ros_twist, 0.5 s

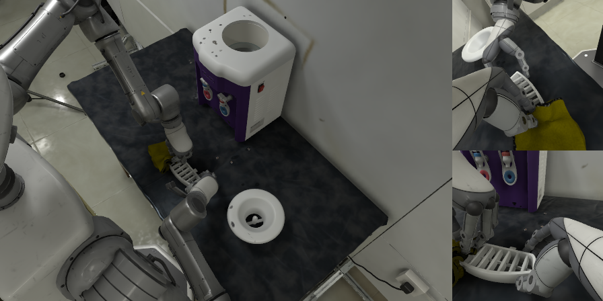R 442 -25 30, 11 56 -82, 98 -19 0, 39, tips 14 22 134, 24 77 136, 7 77 135, -12 71 131. L 457 82 62, -6 22 -97, 18 96 21, 1, tips 16 -37 135, 26 -53 135, 9 -55 137, -11 -51 131. Base. Camera 100 -424 1088, 41 32 -85, 64 -77 1

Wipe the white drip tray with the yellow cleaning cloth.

right_twist: {linear: {x: 0.000, y: 0.001, z: 0.000}, angular: {x: 0.00, y: 0.00, z: 0.00}}
right_gripper: {position: 0.024}
right_thumb: {thumb_x: 0.000, thumb_y: 0.000, thumb_z: 0.000}
right_index: {index_x: 0.000, index_y: 0.000, index_z: 0.000}
right_middle: {middle_x: 0.000, middle_y: 0.000, middle_z: 0.000}
right_ring: {ring_x: 0.000, ring_y: 0.000, ring_z: 0.000}
left_twist: {linear: {x: 0.010, y: 0.057, z: 0.003}, angular: {x: 0.00, y: 0.00, z: 0.00}}
left_gripper: {position: 0.000}
left_thumb: {thumb_x: 0.000, thumb_y: 0.000, thumb_z: 0.000}
left_index: {index_x: 0.000, index_y: 0.000, index_z: 0.000}
left_middle: {middle_x: 0.000, middle_y: 0.000, middle_z: 0.000}
left_ring: {ring_x: 0.000, ring_y: 0.000, ring_z: 0.000}
cmd_vel: {linear: {x: 0.000, y: 0.000}, angular: {z: 0.000}}
